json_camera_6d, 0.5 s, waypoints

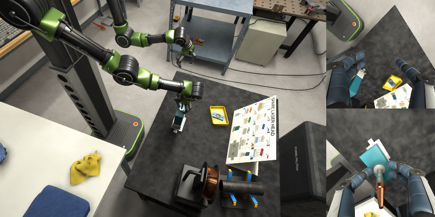R 116 -1 1047, 0 58 82, 66 61 -43, 32, tips 0 -26 145, 12 24 147, -12 24 146. L 153 -311 1181, -4 56 83, 92 -30 25, 70, tips 0 44 145, 12 -43 147, -12 -43 147. Base. Camera 1054, 4 -56 -83
{"right": {"position": [0.116, -0.001, 1.047], "rotation": [0.747, -0.544, 0.381, 0.664, 0.609, -0.433], "gripper": 0.032, "thumb": [0.000, -0.026, 0.145], "index": [0.012, 0.024, 0.147], "middle": [-0.012, 0.024, 0.146]}, "left": {"position": [0.153, -0.311, 1.181], "rotation": [-0.387, -0.772, 0.504, 0.921, -0.299, 0.249], "gripper": 0.070, "thumb": [0.000, 0.044, 0.145], "index": [0.012, -0.043, 0.147], "middle": [-0.012, -0.043, 0.147]}, "base": [0.000, 0.000, 0.000]}

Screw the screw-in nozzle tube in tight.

{"right": {"position": [0.114, -0.003, 1.047], "rotation": [-0.453, -0.737, 0.502, 0.891, -0.399, 0.219], "gripper": 0.033, "thumb": [0.000, -0.026, 0.145], "index": [0.012, 0.024, 0.147], "middle": [-0.012, 0.023, 0.146]}, "left": {"position": [0.153, -0.311, 1.181], "rotation": [-0.387, -0.772, 0.505, 0.921, -0.299, 0.249], "gripper": 0.070, "thumb": [0.000, 0.044, 0.145], "index": [0.012, -0.044, 0.147], "middle": [-0.012, -0.043, 0.147]}, "base": [0.000, 0.000, 0.000]}
